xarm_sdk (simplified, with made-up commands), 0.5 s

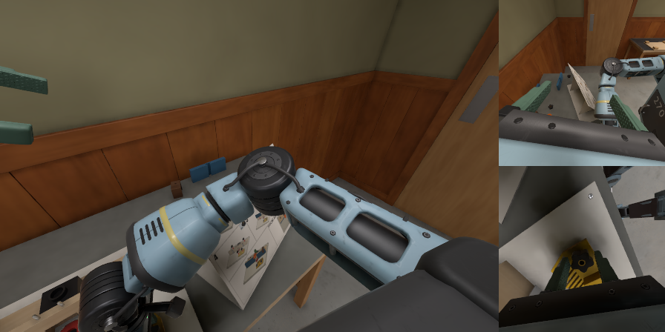R 289 133 58, -1 1 -100, -100 1 1, 47. L 400 140 527, 25 -88 -40, -96 -17 -21, 110. Base. Camera 105 -30 593, 77 -28 -57, -34 -94 0
right.set_servo_cartesian([288.8, 132.8, 58.1, 179.5, 0.4, -90.8])
right.set_gripper_position(360)
left.set_servo_cartesian([400.1, 140.2, 527.1, -152.9, -63.0, -104.4])
left.set_gripper_position(850)
base.move(0.0, 0.0, 0.0)

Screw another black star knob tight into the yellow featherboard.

right.set_servo_cartesian([288.8, 133.2, 58.2, 179.5, 0.1, -109.3])
right.set_gripper_position(267)
left.set_servo_cartesian([400.3, 140.1, 527.1, -152.9, -63.0, -104.4])
